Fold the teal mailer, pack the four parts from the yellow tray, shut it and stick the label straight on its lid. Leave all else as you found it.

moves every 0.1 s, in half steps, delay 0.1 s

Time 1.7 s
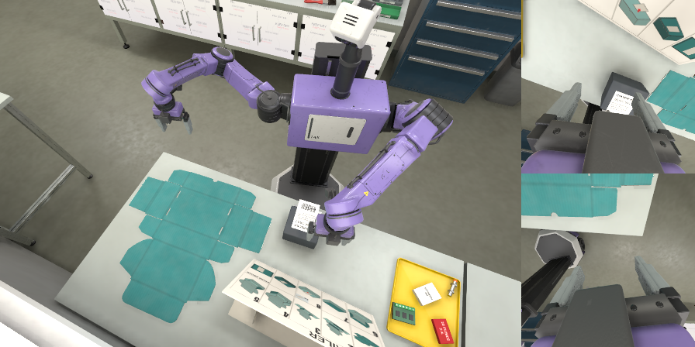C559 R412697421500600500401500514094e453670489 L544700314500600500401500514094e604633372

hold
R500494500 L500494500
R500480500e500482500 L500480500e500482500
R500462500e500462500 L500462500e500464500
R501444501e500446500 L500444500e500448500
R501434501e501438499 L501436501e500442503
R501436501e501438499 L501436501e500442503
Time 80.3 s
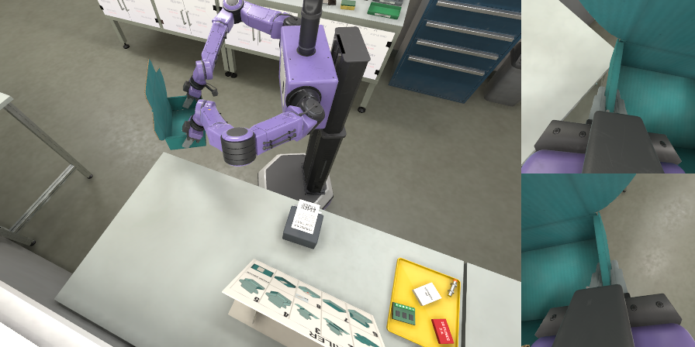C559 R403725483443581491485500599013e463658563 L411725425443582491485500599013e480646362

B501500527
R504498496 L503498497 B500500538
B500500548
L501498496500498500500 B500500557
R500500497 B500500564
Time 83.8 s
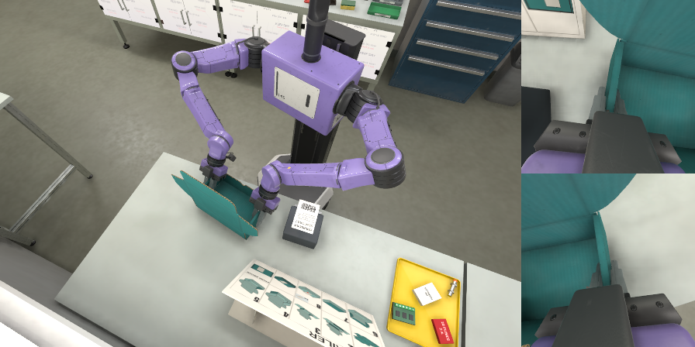C559 R440734373468582452417500556013e422661470 L488734339468582453417500556013e578650347

hold
hold
R500500500 L500500500500500500500
hold
hold
hold
R500500500500500500500
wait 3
R500500500500500500514 L500500500500500500514
hold
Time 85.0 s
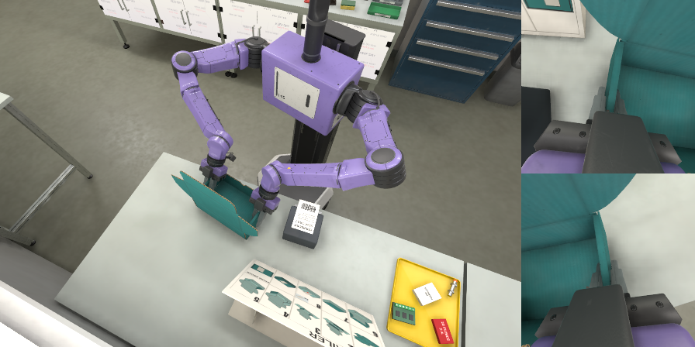C559 R440734373468582453417500556013e422661470 L488734340469583453417500556022e578649347

hold
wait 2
R499500499 L500500500497500500500
R499496499 L499494501
R501476501504500498500 L502472504504500498500
R503450505511500494500 L506446508512500492500
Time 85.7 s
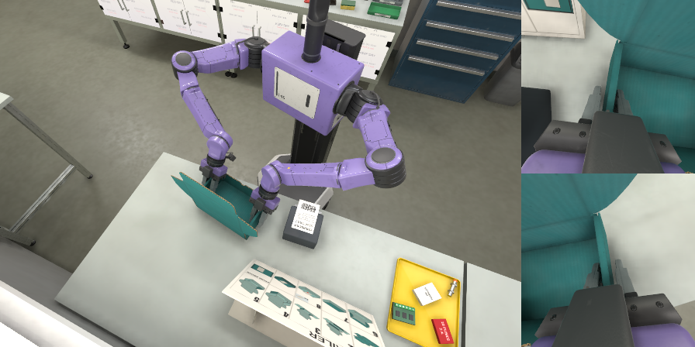C559 R440733373469583453417500556027e422661470 L488733340469583453417500556027e578649347

R506416514520502486500e505452507 L517412507522500485500e530456511
R503394524527502481500e504444514 L531392504530500478500e543454514
R488388543529502480500e500444530 L559400485535500475500e566468510
R471394560529502480500e494450546 L586422464537500477500e583488509
R448412577526504483500e488462564 L608452441533500478500e595510507
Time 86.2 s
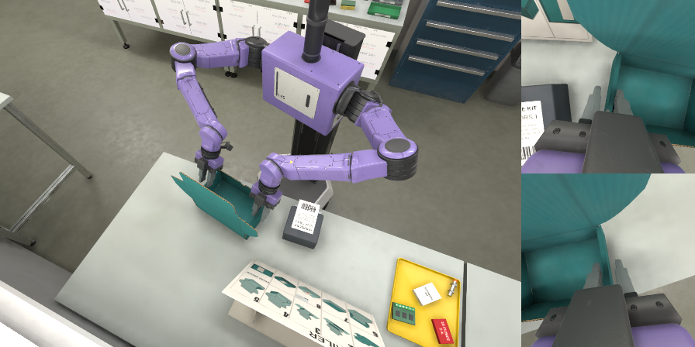C559 R441716377478591465417501556032e422651473 L494716340478592468417500556032e587642349

R415428593523506489495e484476582 L632478417527500476515
R499498501500500500500 L500502500499500499500
L499498501499500499496
hold
hold
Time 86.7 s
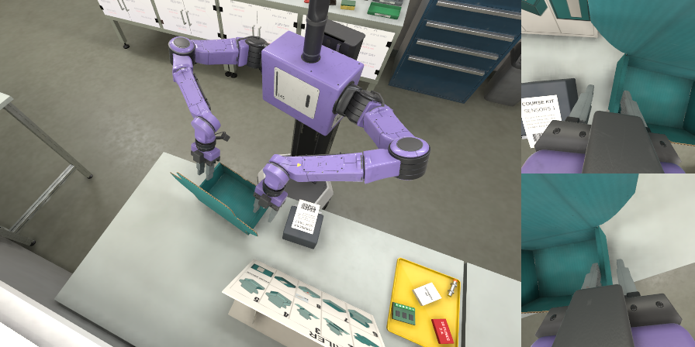C559 R442712378484593466417506556032e422650475 L495713340478594475417495556041e589642349

hold
hold
hold
R496508502 L504506496
R496516504 L505510497
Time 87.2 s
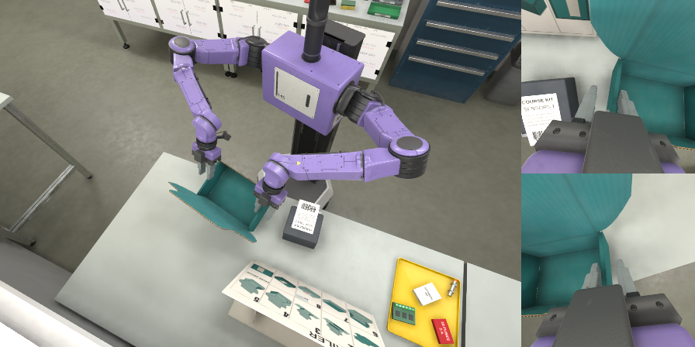C559 R442711378483593467417505556031e422650475 L496713340478594475417496556040e589641349

R499524507 L510514501
R502526513 L513518506
R505526518 L516522512
R509524524 L518524516
R509526526 L519526517
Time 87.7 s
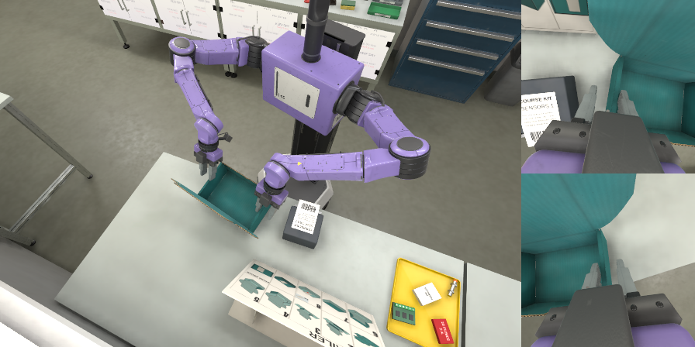C559 R443715380483593466417505556032e421651475 L497715342478594475417496556041e590642349

R509526526 L520526520
R507526522e495512509 L518526516
R504524520e496516504 L516524512
R498522509 L509524502
R490524499 L502524491
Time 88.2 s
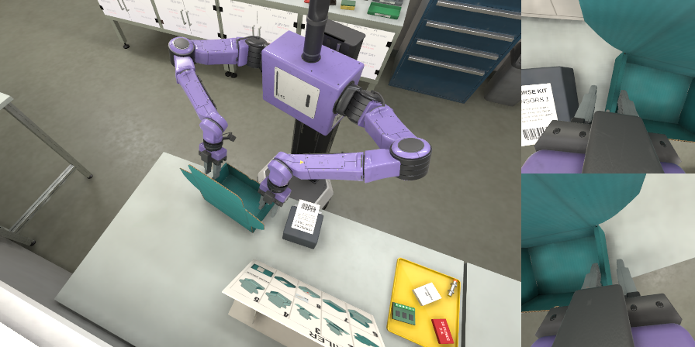C559 R446720384483593466417506556032e420653477 L499720346478594475417495556041e591643349

R479526484 L493524478
R468522469 L484520464e481514494
R464518460 L479514457e478514494
R463514457 L478514456
R471512463 L480512466
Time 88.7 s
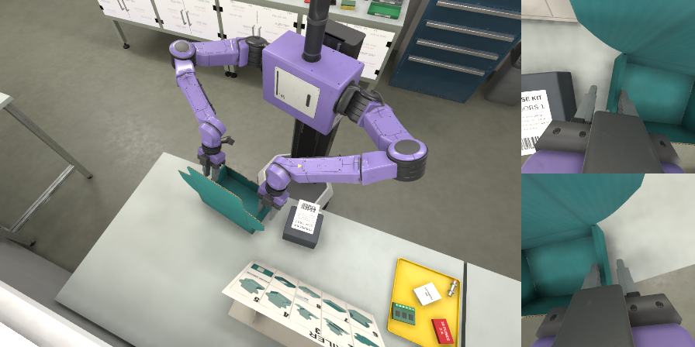C559 R443722379484593466417506556032e421655473 L497722342478594475418495556041e588645348

R483508471503500503514 L479510479500500497505
R496506480 L478506494
R509502484 L476504509499500499500
R512500489 L482500511
hold
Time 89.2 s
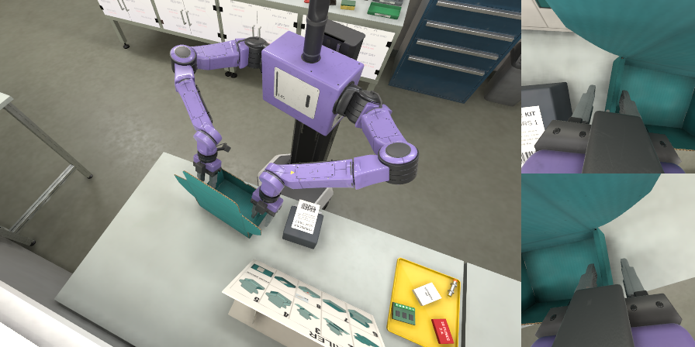C559 R441724374483593468417504556046e423655469 L492724339479594475417497556046e583645348

hold
hold
R500500500
hold
L499498501
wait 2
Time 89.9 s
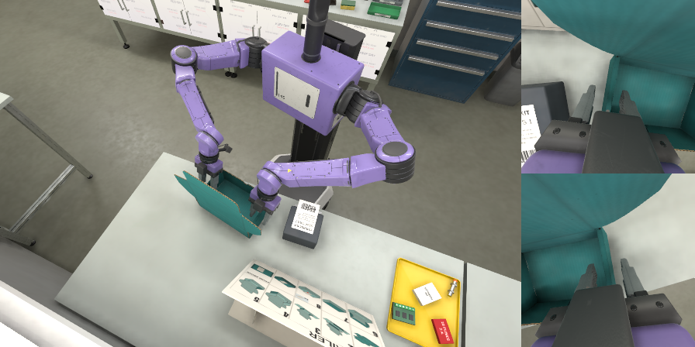C559 R442724374483593468417504556046e423655469 L491724340479594474417497556046e582645348

L500500500
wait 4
L501500501
hold
hold
hold
R503476505502500504496 L502476507496500499496
R505450512502500507500e502474507 L504450514493500499500
R500418524505500507500e501460517 L512422513493500496500e515464513
R489400536509500505500e500454530 L529412504495498493500e529466512
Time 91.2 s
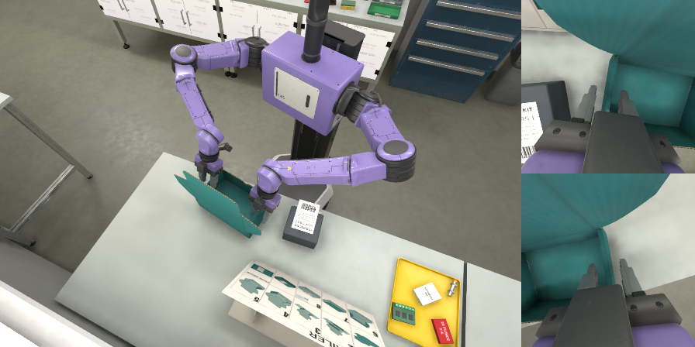C559 R442720375481593468417502556042e423652470 L492720341479594472417498556042e583641349

R465406557511502499500e492458551 L558432479508498488500e551486508
R441422576515504495500e484470572 L586462454519498482500e571506504
R423436592518506489500e483482586 L607488434529500480500e579522501
R415442599519508488500e484488590 L616498426530500478500e575528503
R413444602518508486500e487492587 L620502425533500478500e568530504
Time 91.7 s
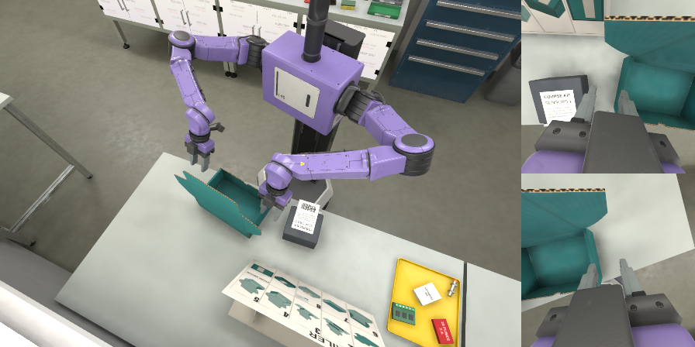C559 R433703388482596476418499558042e421646484 L506709335488597480417501556042e596642350

R414446603518508486488e492494581 L621502423530500478508e557528505
R413446604519508485500e497494575 L617502416526500483500e551526505
R411446603520508486500e501494568 L612502410518500486500e543524506
R411446603520506486500e502494561 L605502400511500491500e537524506
R414446600519506488500e505494552 L600502396e533524505
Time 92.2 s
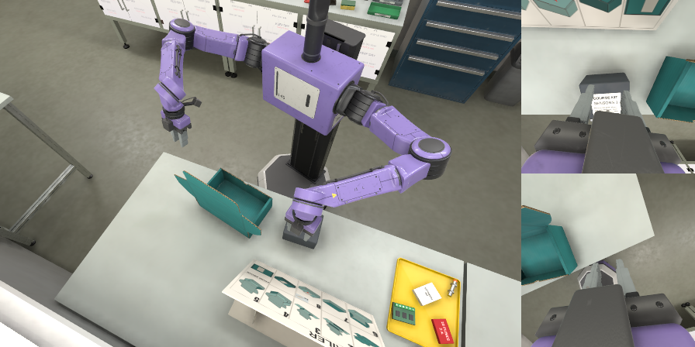C559 R415692408490599489422499562030e420645499 L529709318500600498417501556050e607647351

R422452591516506488500e505494542 L598502392
R433458579515506489500e505494531 L596502392
R447468563512504492500 L586502403
R462476546510504495500 L574502416
R476486527505502497500 L558500434
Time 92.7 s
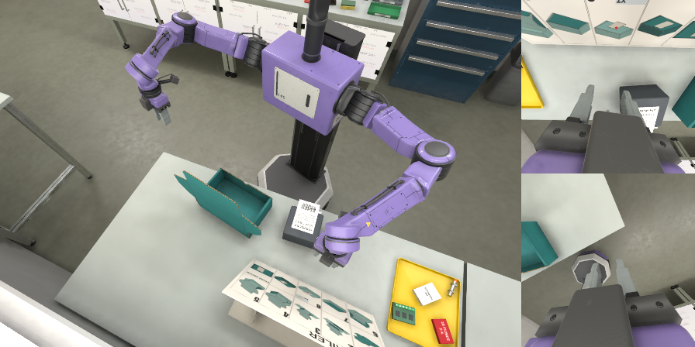C559 R402683424497600498424499564030e420644505 L546709300501600500417501556050e611650352

L544500451
R495498506 L527500470
hold
hold
L501500499
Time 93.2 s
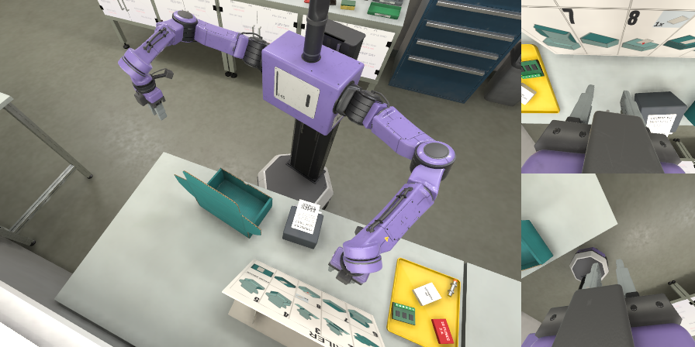C559 R399682427499600501424499565030e421643506 L554709290501600499417501556050e610651352

hold
hold
B502500503
B509500513
B518500527
R498502493 L501504496 B528501540
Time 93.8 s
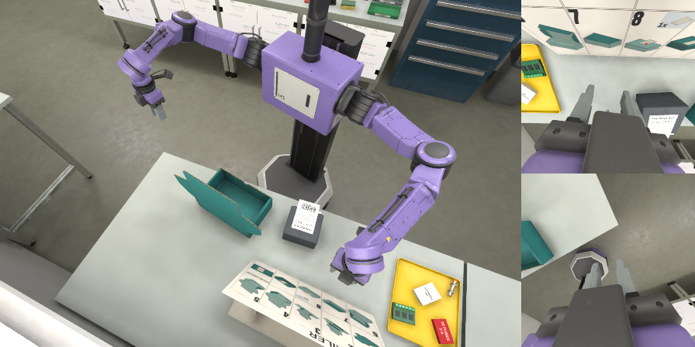C559 R399681425498600500423499564030e419643504 L556709290502600499416502555050e611651352

B536502552
R499502492 L502504494501498501500 B542502562
R502500494 B547503568
L503500500 B551503573
L503502500 B552504575
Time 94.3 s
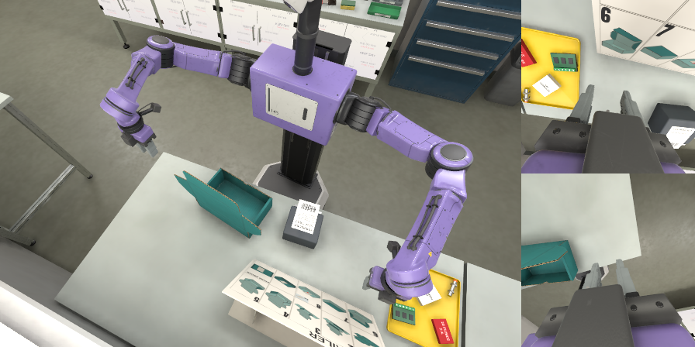C559 R401682372499600500411499545030e401643448 L585709277501600499406501534050e626651351

B551504574
B549503569
B544503561
R499498504500500500500 B538502554
B530502544
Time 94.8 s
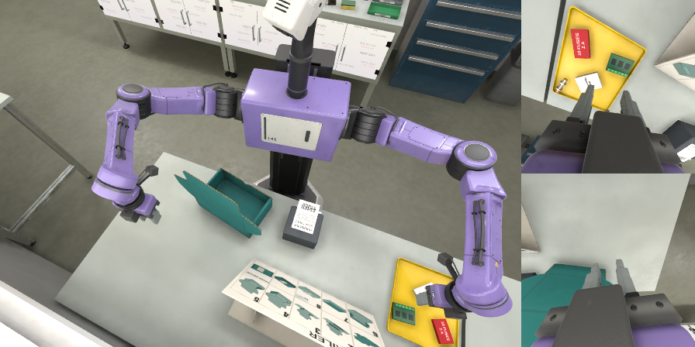C559 R416682319498600500403498522030e397643400 L617710271501600500401501510050e638651353

L497496503 B522501531
L497496503 B512501517
R498498509 L496496502
hold
R496498507 L497496503
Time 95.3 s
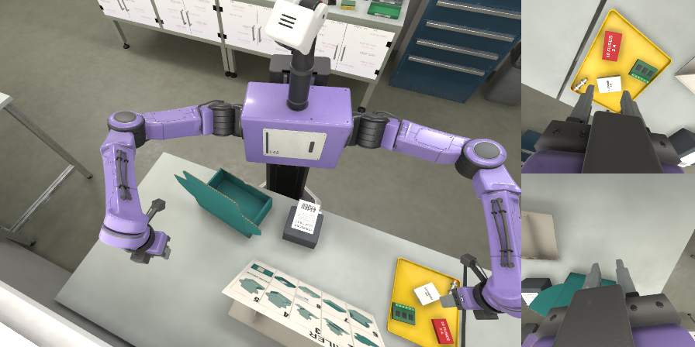C559 R425682300498600500401498512030e399643378 L630710271501600500400501500050e643651354

hold
hold
hold
hold
hold
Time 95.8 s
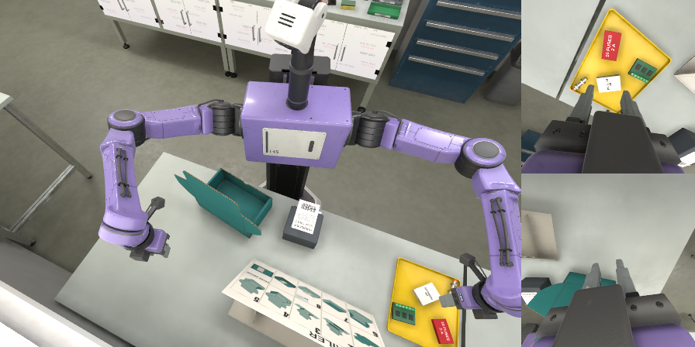C559 R425682300498600500401498512030e399643378 L630710271501600500400501500050e643651354

L500500516500508500540 B500500500
L499502531500518500540
L499502552500528500540
L497502567500536503511
L497502570500538503500
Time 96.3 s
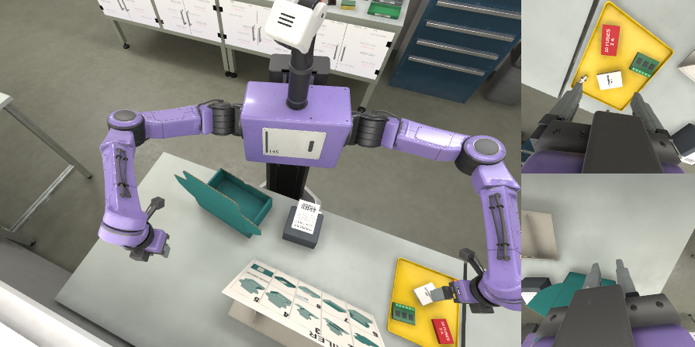C559 R425682300498600500401498512030e399643378 L630710277501600500401501510094e647653360

L498502562501534501500
L499502550501528501500
L499502537501520501500
L499500523
L498500511500506500500
